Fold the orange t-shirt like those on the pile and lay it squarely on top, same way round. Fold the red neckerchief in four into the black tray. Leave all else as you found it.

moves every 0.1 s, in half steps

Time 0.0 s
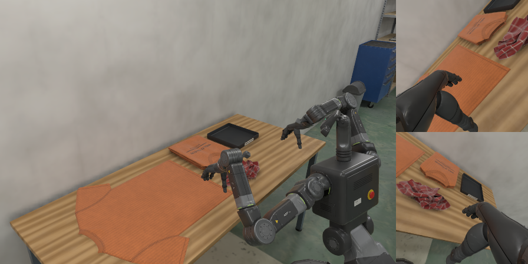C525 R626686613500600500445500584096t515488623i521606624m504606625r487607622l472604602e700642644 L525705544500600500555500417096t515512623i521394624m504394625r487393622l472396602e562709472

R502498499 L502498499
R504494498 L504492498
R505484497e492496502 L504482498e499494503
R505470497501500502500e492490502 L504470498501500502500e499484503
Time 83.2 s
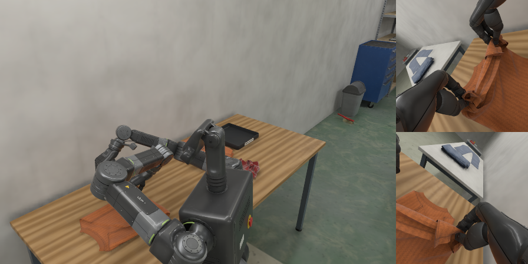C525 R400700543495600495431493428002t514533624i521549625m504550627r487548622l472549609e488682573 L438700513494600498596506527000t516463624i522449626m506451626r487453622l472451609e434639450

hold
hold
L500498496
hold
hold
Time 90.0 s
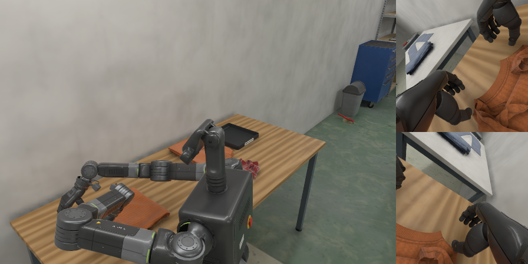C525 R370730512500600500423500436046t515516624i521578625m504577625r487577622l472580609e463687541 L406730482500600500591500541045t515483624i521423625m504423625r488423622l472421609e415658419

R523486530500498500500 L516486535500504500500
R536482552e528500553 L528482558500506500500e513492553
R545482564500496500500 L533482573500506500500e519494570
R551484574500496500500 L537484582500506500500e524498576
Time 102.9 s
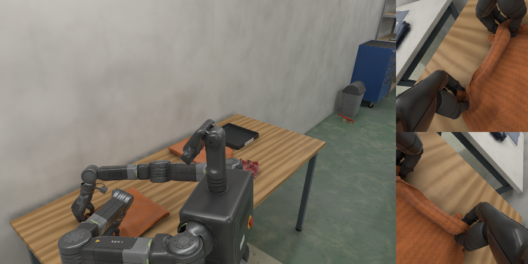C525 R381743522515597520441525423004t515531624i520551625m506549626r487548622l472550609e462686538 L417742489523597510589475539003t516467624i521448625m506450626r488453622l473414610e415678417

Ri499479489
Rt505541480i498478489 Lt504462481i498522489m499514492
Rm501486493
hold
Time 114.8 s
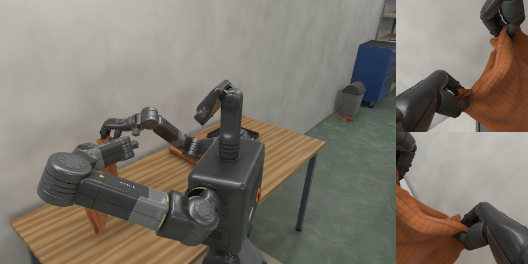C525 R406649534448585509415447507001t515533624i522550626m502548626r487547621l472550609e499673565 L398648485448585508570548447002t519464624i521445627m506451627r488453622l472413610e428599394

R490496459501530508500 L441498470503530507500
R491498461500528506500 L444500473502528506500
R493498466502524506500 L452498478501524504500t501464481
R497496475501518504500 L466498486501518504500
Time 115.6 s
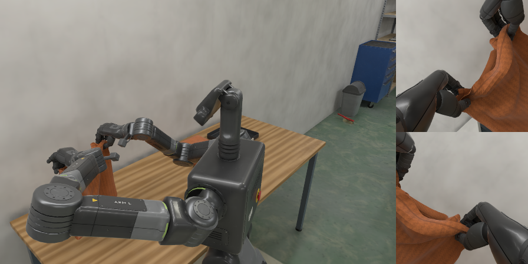C525 R403649526447582521421443524001t514533624i522550626m502549627r487547621l472549609e488674555 L385649480447582520555552435001t520464624i521445627m505451626r488453622l472413610e429607376

L503496501
hold
hold
R503496501 L503496501
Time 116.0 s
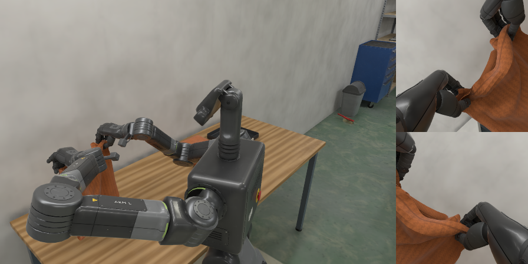C525 R403649526447582521421443523001t514533624i522550626m502549627r487547621l472549609e488674555 L385649480447582520556552435001t520464624i521445627m505451626r488453622l472413610e429607376

L503496503
hold
R504498500
R504498500
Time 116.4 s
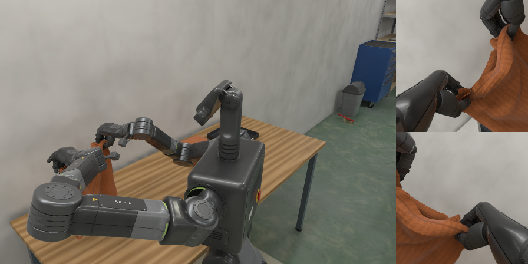C525 R403649526447582521421443523001t514533624i522550626m502549627r487547621l472549609e488674555 L385648480447582520556552435001t520464624i521445627m505451626r488453622l472413610e429607376

hold
hold
hold
B500499500
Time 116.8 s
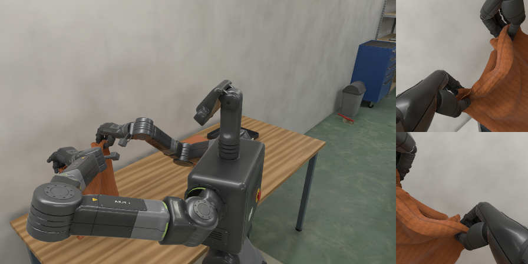C525 R404649526447582521421443523001t514533624i522550626m502549627r487547621l472549609e488674555 L385648480447582520556552435001t520464624i521445627m505451626r488453622l472413610e429607376

B499494498
B498488496
B497481494
B496475492
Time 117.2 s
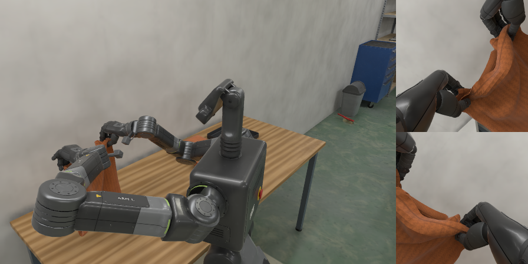C525 R407649532447582522421443524001t514533624i522550626m502549627r487547621l472549609e492674559 L388649486447582521555552435001t521464624i521445627m505451626r488453622l472413610e430607381

B495468490
B494463488
B492458487
B491453485
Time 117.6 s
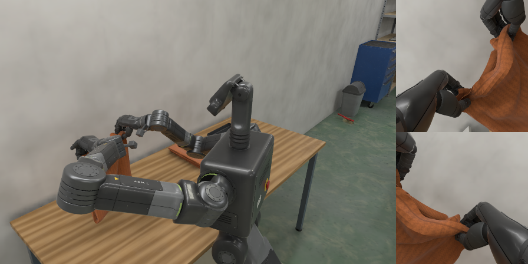C525 R419649550448582523422443527001t514533624i522550626m502549627r487547621l472549609e503674573 L398649506448582523552552433001t521464624i521445627m505451626r488453622l472413610e436607398

B491448483
B490444482
B489440481
B489436480
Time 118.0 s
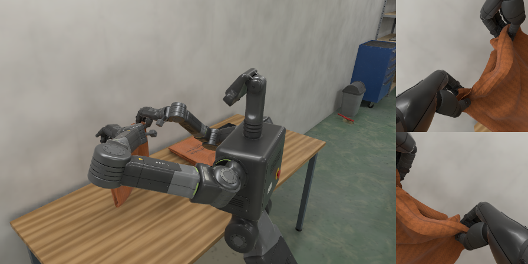C525 R437649577449582526424443531001t514533624i522550626m502549627r487547621l472549609e522674594 L415649533449582526549552430001t521464624i521445627m505451626r488453622l472413610e446607422

B489434479
B488432478
B487430477
B487430477
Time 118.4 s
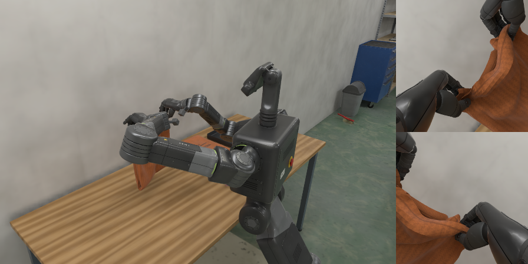C525 R461649607451582529426443536001t514533624i522550626m502549627r487547621l472549609e546674619 L436649565451582529544552427000t521464624i521445627m505451626r488453622l472413610e459607451

B487429477
B487429477
B487430478
B488432478
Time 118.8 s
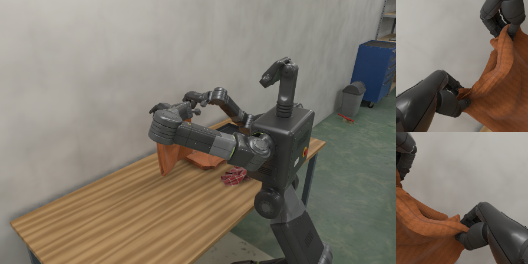C525 R488649636453582532429443541001t514533624i522550626m502549627r487547621l472549609e573674642 L460648596453582532539552424000t521464624i521445627m505452626r488453622l472413610e476607481

B488433479
B489437480
B489440481
B490443482
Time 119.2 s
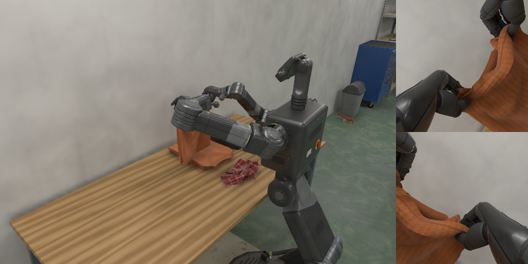C525 R513649661455582535431443545001t514533624i522550626m502549627r487547621l472549609e600674662 L483648623455582535534552422000t521464624i521445627m505452626r488453622l472413610e492607507

B491448483
L501498494500502500500 B492452484
L499498496 B492457486
B493463489
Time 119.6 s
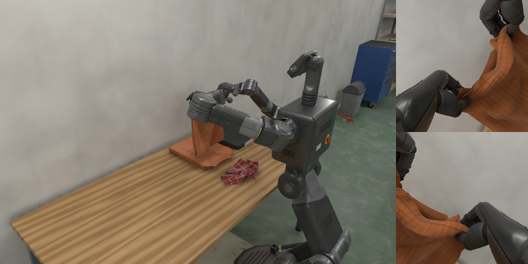C525 R533649679457582537433443548001t514533624i522550626m502549627r487547621l472549609e620674676 L501649641457582537530552420000t521464624i521445627m505452626r488453622l472413610e506607526

B495469490
B496475492
B497481494
B498487496
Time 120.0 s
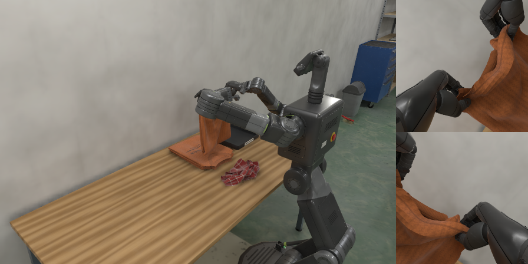C525 R543649687457582538434443550001t514533624i522550626m502549627r487547621l472549609e631674683 L510648650458582538529552419000t522464624i521445627m505452626r488453622l472413610e513607536

B499493498
hold
hold
hold
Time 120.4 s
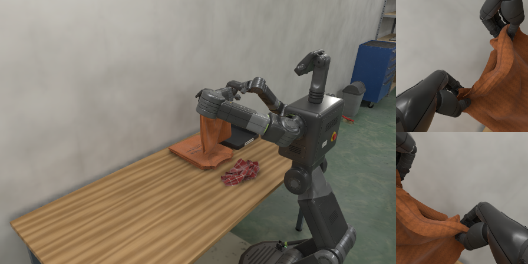C525 R543649687458582538434443550001t514533624i522550626m502549627r487547621l472549609e633674685 L510648651458582538529552419000t522464624i521445627m505452626r488453622l472413610e515607538

hold
hold
hold
hold
